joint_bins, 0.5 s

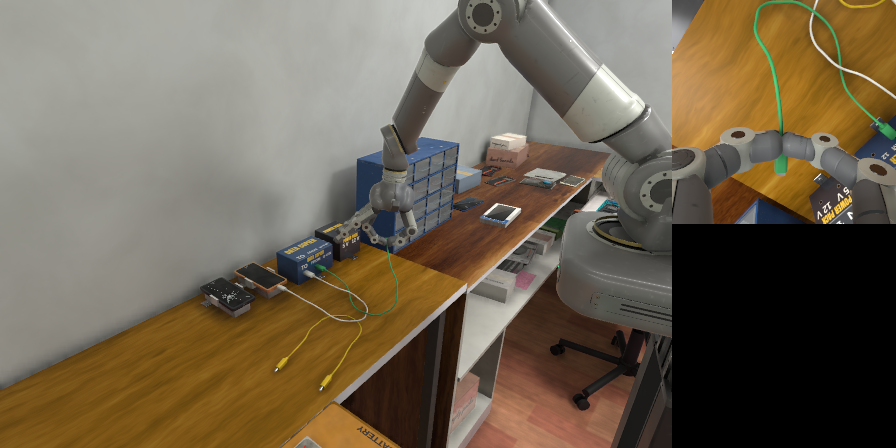R joints -13 41 -34 110 31 48 -84, 567 -106 139, 5 8 -100, 92 39 8, 0, tips 0 -13 158, 30 126 155, 0 6 161, -30 126 156. Torso joints 879. Base. Camera 199 854 661, 43 -80 -41, -88 -47 -1

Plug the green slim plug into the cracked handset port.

102 137 140 101 109 137 128 1 128 128 128 128 128 128 128 128 128 128 128 128 128 128 128 128
